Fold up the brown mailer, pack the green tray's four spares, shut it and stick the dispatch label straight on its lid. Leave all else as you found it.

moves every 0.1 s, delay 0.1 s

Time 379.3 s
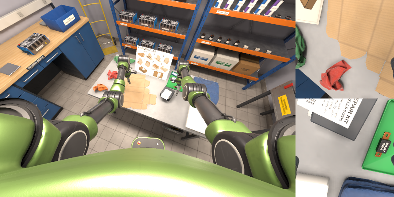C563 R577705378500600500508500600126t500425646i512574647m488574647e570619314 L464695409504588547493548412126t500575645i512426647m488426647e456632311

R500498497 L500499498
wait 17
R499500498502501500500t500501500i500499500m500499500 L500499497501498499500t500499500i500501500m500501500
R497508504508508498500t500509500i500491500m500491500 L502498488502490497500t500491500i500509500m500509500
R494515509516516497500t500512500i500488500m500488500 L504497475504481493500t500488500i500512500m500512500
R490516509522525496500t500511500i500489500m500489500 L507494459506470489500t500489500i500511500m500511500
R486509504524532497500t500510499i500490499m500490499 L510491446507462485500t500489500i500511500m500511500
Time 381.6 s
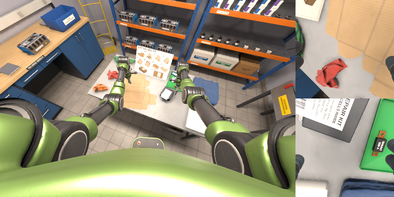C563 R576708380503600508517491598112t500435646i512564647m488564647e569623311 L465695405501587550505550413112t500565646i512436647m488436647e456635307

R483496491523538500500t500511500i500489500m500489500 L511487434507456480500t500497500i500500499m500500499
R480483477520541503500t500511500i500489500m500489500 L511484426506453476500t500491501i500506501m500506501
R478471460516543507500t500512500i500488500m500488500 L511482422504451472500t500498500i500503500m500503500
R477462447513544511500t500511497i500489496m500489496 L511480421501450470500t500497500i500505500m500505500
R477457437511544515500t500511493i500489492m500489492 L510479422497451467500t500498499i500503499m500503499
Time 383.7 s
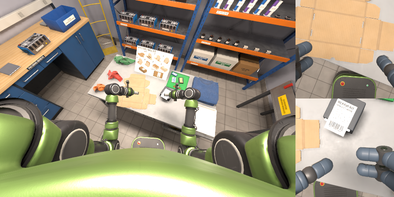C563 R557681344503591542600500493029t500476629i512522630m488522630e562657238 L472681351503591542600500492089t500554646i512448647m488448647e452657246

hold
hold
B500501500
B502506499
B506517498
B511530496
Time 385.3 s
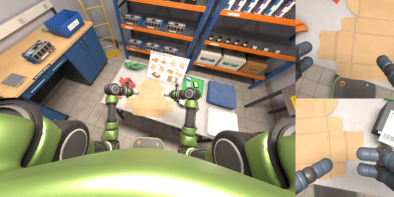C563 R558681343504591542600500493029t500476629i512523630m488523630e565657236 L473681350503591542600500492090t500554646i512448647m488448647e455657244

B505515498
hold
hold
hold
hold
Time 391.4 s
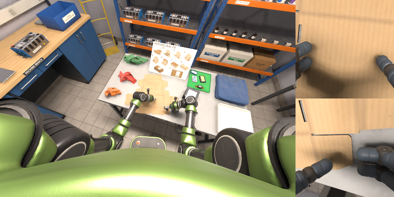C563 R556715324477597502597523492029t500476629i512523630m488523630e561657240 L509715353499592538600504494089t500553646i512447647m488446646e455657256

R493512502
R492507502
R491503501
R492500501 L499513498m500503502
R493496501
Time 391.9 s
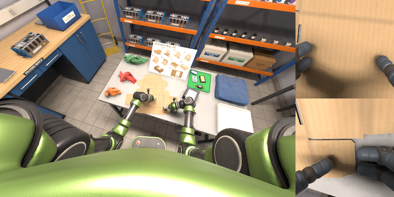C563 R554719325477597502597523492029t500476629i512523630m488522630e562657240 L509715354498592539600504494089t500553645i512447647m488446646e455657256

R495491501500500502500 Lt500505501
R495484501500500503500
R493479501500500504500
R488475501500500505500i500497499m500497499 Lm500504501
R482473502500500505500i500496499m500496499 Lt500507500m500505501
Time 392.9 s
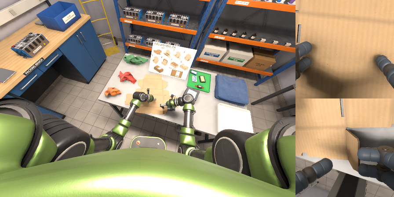C563 R544705326469595503595531493028t500476629i512522629m488522629e561657239 L508715354499592539600504494089t500553646i512447647m488446646e455657256

R464516503500500503500i500501502m500501502 Lt500508499
R469524502m500503503
R474528502500500500500i500504502m500504502
R481529502500500498500i500504502m500504501 Lt500506499
R487529502500500497500i500503501
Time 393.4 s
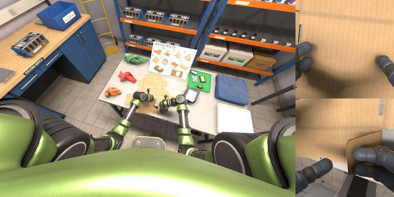C563 R531709326466594503594534493026t500476629i512520630m488520630e562657238 L509715354498592539600504494091t500555646i512447647m488447647e455657256

R493522502500500497500 L499514498499500500500
R497512501i500502500 Lt500505499
R503494501500500501500i500502500
R508478500500500503500 Lm500504501
R517468500500500504500 Lt500504500
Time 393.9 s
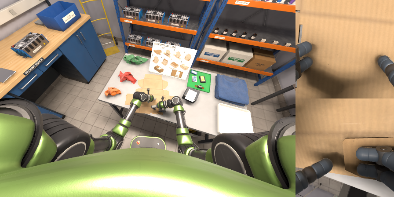C563 R528716327469595502595531493029t500476629i512522630m488522630e562657239 L509715354498592539600505494091t500556645i512447647m488447647e455657256

R525465499m500501500
R522467499i500499500 L499513498
R517470501 Lt500503500
R522480504499500499500
R535490509499499497500
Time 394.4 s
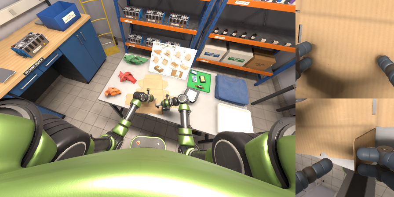C563 R535704326466594503594535493030t500476629i512523631m488523631e562657238 L508715354498592539600504494091t500555645i512447647m488447646e455657256

R555501517499500495500
R570508524500501494500 Lt500502501
R578517528501502493500
R578526527501502493500
R574536523500500493500
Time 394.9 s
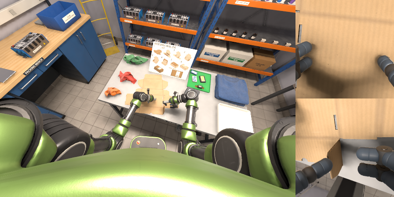C563 R554703332470595503595530492030t500476629i512522631m488523631e564657247 L509715354499592539600504494091t500555646i512447647m488447646e455657256

R567542518499499494500 Lt500502500m500505502
R546539511
R524530506499499497500
R505519503 Lt500502500
R495509502 Lt500502500m500506502
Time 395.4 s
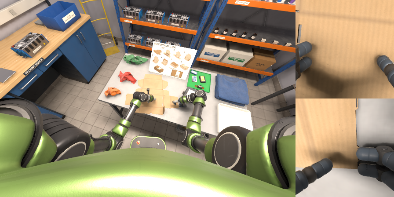C563 R577717338476597502597524492030t500476629i512522631m488523631e570655259 L508715354499592538600504494090t500554646i512447647m488446646e455657256

R492504501
R491501501
R493496501
R493490501500500502500i500499500m500499500 Lt500501500m500506501
R492483501500500503500m500497500 Lm500507501
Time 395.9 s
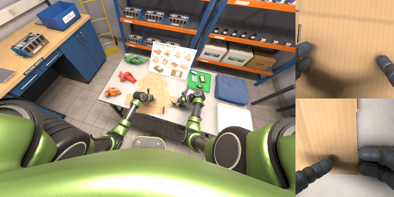C563 R575719339478597502597522492032t500476629i512525631m488525631e570655259 L508715354498592539600504494090t500554646i512447647m488446647e455657256

R490477501500500504500i500496499m500496499
R485473501500500505500i500494498m500494498
R479471502500499506500i500493498m500493498 Lm500508502
R471473507500499506500i500491497m500491497 Lm500509502
R464476512500499507500i500490497m500490497
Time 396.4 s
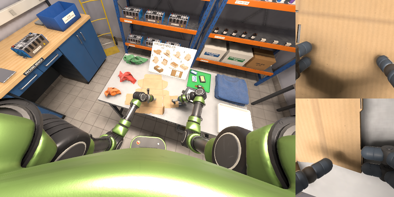C563 R573710339474596503596526492035t500476629i512529632m488528632e569655258 L508715354498592539600504494090t500554645i512447647m488445646e454657256

R458484517500500507500i500490498m500489498
R460489519500500507500i500499500m500499500 Lt500503501
R463499519i500503501m500503501 Lm500509502
R465508519500500502500 Lt500501501
R467517519 Lm500508501
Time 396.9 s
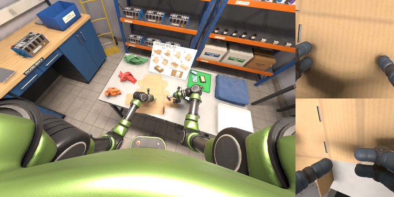C563 R559704344466594502594534493027t500476629i512520630m488520630e568655260 L509715354498592539600504494091t500555646i512447647m488447647e455657256

R469522519 Lt500498500i500502500m500505500
R473527514 Lt500494500i500504500m500506500
R480527509 Lt500490500i500507500m500508500
R491513503 Lt500492500i500505500m500507501
R503495500 Lt500494500i500501500m500506501
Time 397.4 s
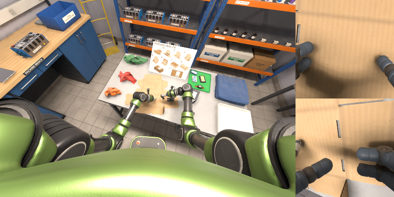C563 R548712350466594502594534493029t500476629i512523630m488522630e567654264 L509715354499592538600504494088t500554645i512451647m488445645e455657256

R516481499 Lt500496501i500498500m500506502
R525478498 Lt500498501i500497500m500505502
R522484499 Li500497500
Lt500499501i500497500
Lm500504501
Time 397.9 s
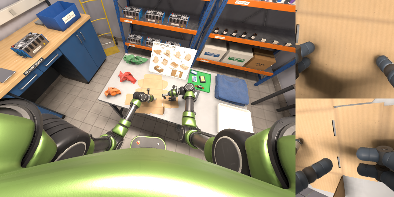C563 R552708350466594503594534492029t500476629i512523630m488522630e567654264 L509715354499592539600504494088t500553645i512451647m488445645e455657256

Lt500499501
Lt500500501i500499500m500503501
Li500499500
R500500500
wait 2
R499501500
hold
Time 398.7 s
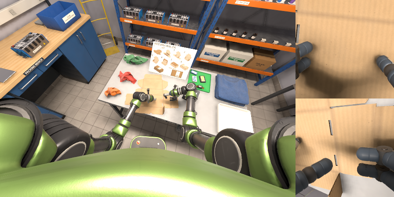C563 R554707350466594503594534493029t500476629i512523630m488522630e568654264 L509715354499592539600503494090t500554645i512448647m488445645e455657256

hold
R516508483500503496500 L497511498
R533516468499505492500 L496509497499500501500
R550525467499505490500 L493509496499501501500
R557528477499504490500 L490509494499502501500i500499500
R545522490 L487509493499503501500
R528514496 L486509492499504501500
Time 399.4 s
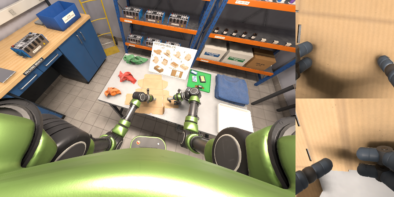C563 R566713342474596503596527488029t500476629i512523630m488522630e568655257 L508715353499592539600504493091t500556645i512448647m488448645e454657255

L486509491
L487509491499502500500
L490509493499502500500
R499499499500500499500 L492509494
hold
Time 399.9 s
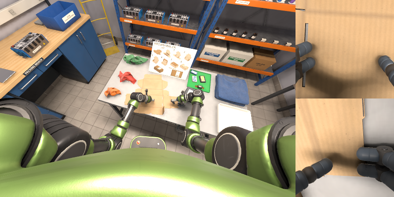C563 R573716340477597503596523487029t500476629i512523630m488522630e569655258 L504715352500592539599504489090t500556645i512448647m488451646e453657253

Lt500497500
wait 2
L496509496
hold
R498499500
R497499500
hold
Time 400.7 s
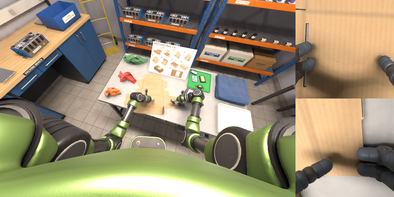C563 R573716340478597503597523487029t500476629i512523630m488522630e569655258 L504715351500592539599504489089t500556645i512448647m488452646e453657252

hold
R499500499
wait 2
R506501494500497500500 L496504496
R512503489500495500500 L496500497
R514506488500495500500 L495498502
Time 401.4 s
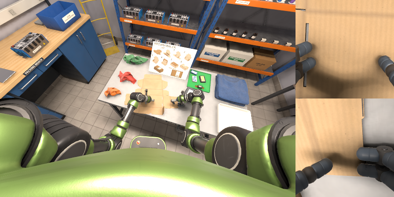C563 R573717340477597503597523488029t500476629i512523630m488522630e569655257 L504715351500592539599504489089t500556645i512448647m488451646e453657252

R512509489 L496497508499501500500
R506508493500498500500 L497496509
R501506496
R495503498 Lt500501500m500499500
R489501499 L499499500
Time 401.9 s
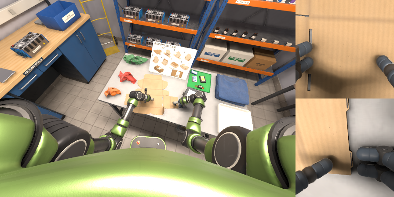C563 R577719336477597502597523492029t500476629i512522630m488522630e570655257 L503714353501593537599504488089t500554645i512448647m488448646e454657254

R485501499m500501501
R482501499i500501501
R482501499
R483501499
R488501499 L500501500
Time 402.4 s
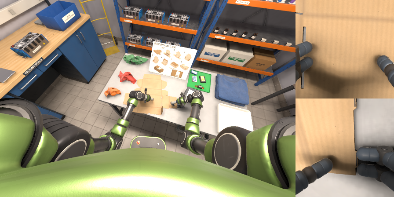C563 R572719336478597502597523492029t500476629i512523630m488522630e568656256 L503714353501593537599504488090t500555645i512448647m488448647e454657254

R494501499m500501501 L500502500
R503499502500501500500i500501501 L500506499
R510498506500502500500 L499510499
R510496513500504500500m500502501 L499511499
R506495518500505500500i500501501m500501501 L499512499
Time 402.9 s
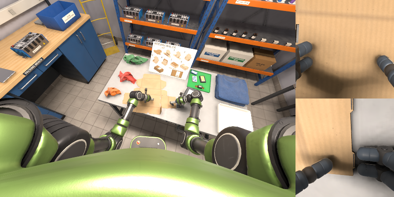C563 R572719337478597502597522491030t500476629i512523631m488523631e568656256 L503715354501593538599504488090t500554645i512448647m488447646e454657255

R502495516500505500500i500499500m500500499 L499512499t500500501
R499497510i500499500m500499500
hold
Lt500501500
Lm500501502
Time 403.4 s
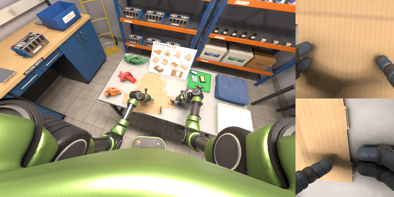C563 R573718343478597503596522486030t500476629i512523631m488523631e570655260 L504715354502593538599503487089t500553646i512448647m488446646e454657256

Lm500502502
hold
Lt500502501m500502502
R500500501
hold
R501501501 Lm500502502
Lt500502500m500502502
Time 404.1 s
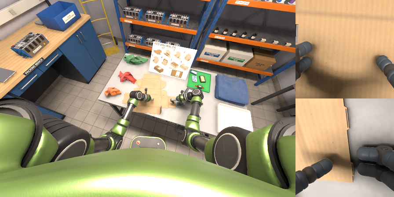C563 R573718343478597503596523486029t500476629i512523631m488523631e570655260 L503715354501593538599504488089t500553646i512448647m488446646e454657256

hold
R500500501
Lm500502501
Lt500503500
R498502502500499500500 Lm500503501
R496505502500497499500 L498513499
R494507505500496499500
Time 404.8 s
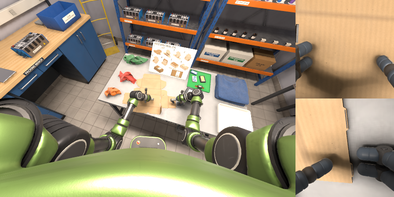C563 R573718343478597503596523487029t500476629i512523631m488523631e570655260 L503715354501593538599504488089t500554645i512448647m488447647e454657256

R494506507
R495504509
R495502510
R494502509i500501500m500501500 Lm500502501
R493502508500500501500
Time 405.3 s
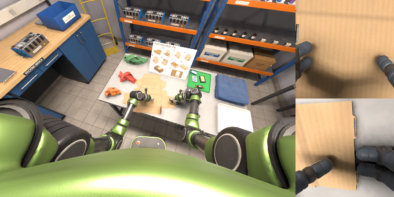C563 R571719346479598503597522490029t500476629i512522631m488522631e570654263 L503715355501592538599504488089t500554645i512448647m488447647e454657256

R493499505
R494493503500500502500
R494487502500500503500
R493480502500500504500
R489475502500500505500i500497499
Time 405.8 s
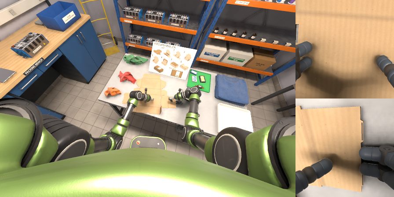C563 R569717347477597503597523490033t500476629i512526631m488526631e570654264 L503715354501592538599504488089t500554645i512448647m488446647e454657256

R484471503501500505500i500496499m500496499 Lm500503501
R477471503501500506500i500495499m500495499
R469473504501500506500i500494499m500494499
R463479504500500507500 Lt500504500
R457486505500499507500i500493499m500493499 Lm500504501
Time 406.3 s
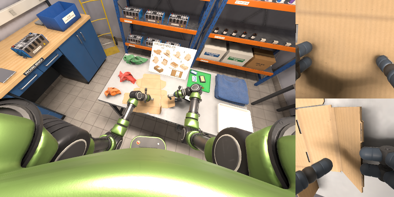C563 R563706348471596504595529489032t500476629i512526630m488526630e569654263 L503715355501592538599504488089t500553646i512448647m488446646e454657256

R457497505500499506500
R459507505
R463514504500500502500 L499513499
R466521503i500499500
R470525503i500500501m500500501
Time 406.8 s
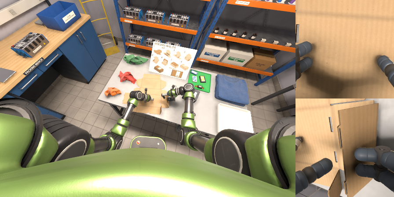C563 R548706349466594504593534490027t500476629i512520630m488520630e566655262 L503715354501592538599504488090t500555645i512448647m488447646e454657256

R475529502i500501501m500501501
Lm500503502
R496504501i500501500m500502500
R510488500i500502500
R522479499m500502500
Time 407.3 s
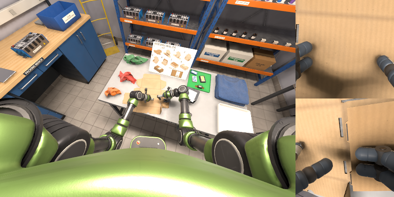C563 R541713350466594504593535490028t500476629i512521630m488521630e565655262 L503715354501593538599504488090t500554645i512448647m488447646e454657256

R525481498m500502501
R519488499
hold
hold
Rm500501500
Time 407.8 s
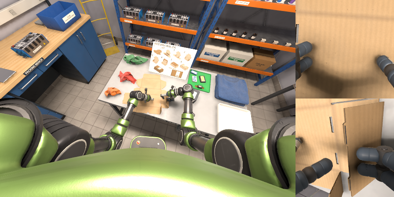C563 R548707349465594504593535490029t500476629i512523630m488523631e566655261 L503715355501592538599504488089t500554645i512448647m488447647e454657256

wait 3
Rm500499499
R500501501
Rm500499500
hold
hold
R521514499499500492500t500504500
R539525498498500485500
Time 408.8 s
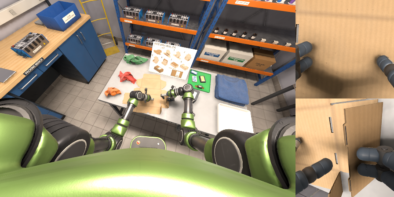C563 R548707349466594504593534490029t500476629i512523630m488523631e566655262 L503715354501593538599504488090t500554645i512448647m488447647e454657256

R538531498498500484500t500504500
R523529499499500487500t500504500
R508523500499500492500t500504500
R500517501t500504500 Lt500503501
R499511501t500504500
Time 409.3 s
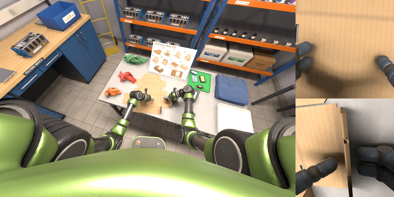C563 R558717348481598502598519489023t500483629i512523630m488523631e567655262 L503715354501593538599504488089t500554645i512448647m488447647e454657256

Rt500504500
Rt500504500
R500502501t500504500
Rt500504500 Lt500504500
R500501501500500499500t500504500 Lt500504499
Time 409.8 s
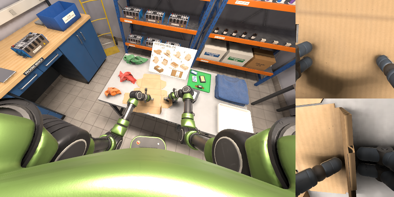C563 R558719348482598502598518489017t500489629i512523630m488523631e567655263 L503715354501593538599504488089t500554646i512448647m488447647e454657256

R498495501499500493500t500504500
R496488501499500486500t500504500
R492479501498500477500t500503498i500496499m500496499
R487472501497500471500t500502500i500497500m500497500
R480467502496500466500t500501501i500495500m500495500
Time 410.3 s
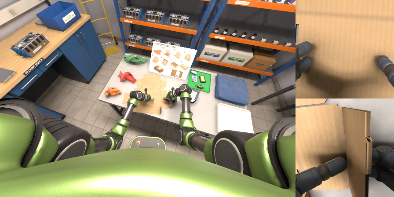C563 R557716349498600500599503489010t500494628i512521630m488521630e565655262 L503715354501593538599504488090t500554645i512448647m488447647e454657256

R474466503496500464500i500496500m500495500
R468468505497500465500t500501499i500499499m500498499 Lm500503501
R464473505498500469500t500507494i500495497m500494497
R464480505499500474500t500513489i500490495m500490494
R469487504499500480500t500514488i500488494m500488493
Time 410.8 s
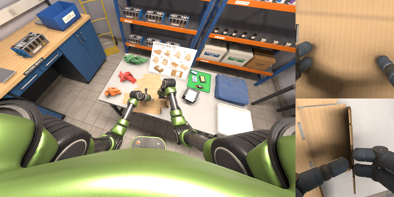C563 R548704350541591496591459491001t500498626i512517629m488516629e558654266 L503715354501593538599504488090t500554645i512448647m488447646e454657256

R482493502499500489500t500511492i500489495m500489495
R496498501500501498500t500491508i500501504m500501504
R515506499501500512500i500500505m500500505
R529512498502500525500t500491507i500499504m500499504
R536517497503500534500i500497501m500497501 Lt500502501m500502502
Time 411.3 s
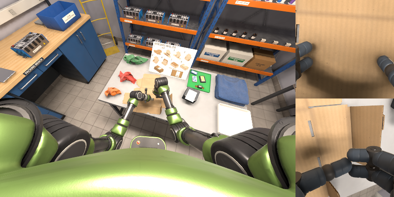C563 R544702350547588495587452491000t500498628i512511630m488511630e554653269 L504715354501593538599504488090t500555645i512448647m488448646e455657256

R535518497504500537500i500495500m500495500
R525514498503500529500i500495500m500495500
Ri500500499m500500499
R505504501t500506495i500496497m500496497
Rt500513490i500491494m500491494 Lm500503501
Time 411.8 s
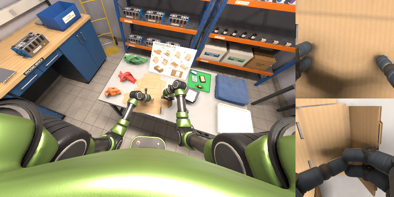C563 R553707349511599499599489490000t500495629i512507630m488507630e562655262 L503715355501593538599504488089t500553646i512448647m488446647e454657256

Rt500516486i500487492m500487492
Rt500511492i500491495m500491495
Rt500507495i500494497m500494497 Lt500503500
R501500501500500501500t500499499i500501499m500501499 Lt500503499
R501500501500500503500t500485503i500512502m500512502
R502499500501500506500t500479503i500518502m500518502
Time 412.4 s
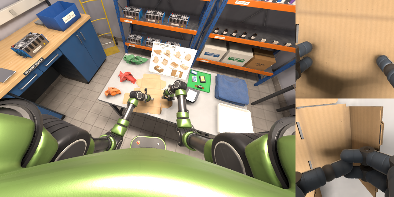C563 R554708349510599499599490490000t500500625i512504628m488504628e563655262 L503715354501593538599504488089t500554646i512448647m488447647e454657256

R503497500501500509500i500518503m500518503 Lt500503500
R503491500504500510500t500486502
R504483500507500509500
R504473500510500508500i500502500m500502500
R505464500512500507500i500500499m500500499
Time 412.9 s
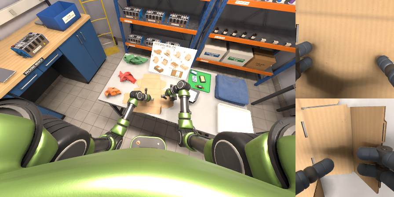C563 R554705349500600502599500489029t500477629i512523631m488523631e564655260 L503715354500593538599504488090t500554645i512448647m488447646e454657256

R505460500512499505500
R505459505510499504500i500499500 Lt500503501
R504465530503500504500
R501473557495500505500
R499492568487500506500
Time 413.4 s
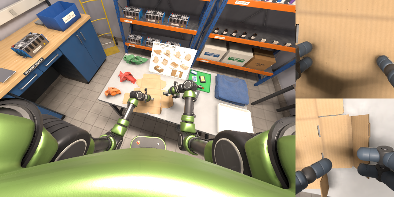C563 R556691351493598516599509491030t500475629i512523630m488523630e564656258 L503715355501592538599504488089t500554646i512448647m488447646e454657256

R496512563484499508500
R496537548488499509500
R497558536495499510500
R499573521500500508500
R499578509501501506500
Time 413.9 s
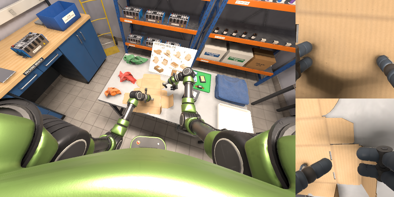C563 R555696372483598501598517490030t500475629i512523631m488523630e569646285 L503715354501593538599504488089t500554646i512448647m488447646e454657255

R498565501
R495546499 Lt500504500
R493525499
R492512500
R491505500501500500500
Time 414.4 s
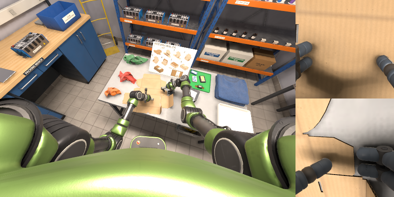C563 R554718374477597502597523489030t500475629i512523631m488523630e570643291 L503715354501593538599504488089t500554646i512448647m488447646e454657255

R492502500
R493497500 Lt500504499
R494492500500500502500
R493485500500500503500m500498500
R491479500500500504500m500497500 Lm500504502
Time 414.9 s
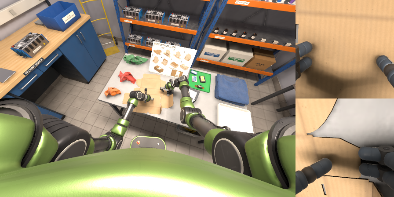C563 R551718375477597503597523489033t500475629i512525631m488526631e569643290 L503715354501593538599504488089t500554645i512448647m488446646e454657256

R486475501500499505500i500496499m500496499
R481473501500499505500i500495498m500494499
R474475502500499506500i500493498 Lt500505500
R467478502500500506500m500492498
R461485503500500507500i500492498m500492499 Lm500505501
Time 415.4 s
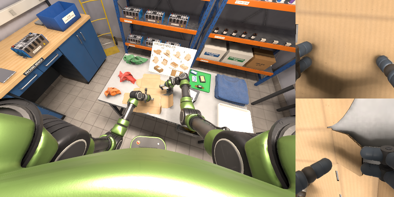C563 R547709375472596503596528490034t500475629i512527631m488527631e568644288 L503715355500592538599505488089t500553645i512448647m488446647e454657256

R459494503500500507500i500493499m500493500
R460506503500500505500i500497501
R464517503i500501502m500501502
R469524502500500501500i500503503m500504503 Lt500504501
R474528502i500504502m500505503
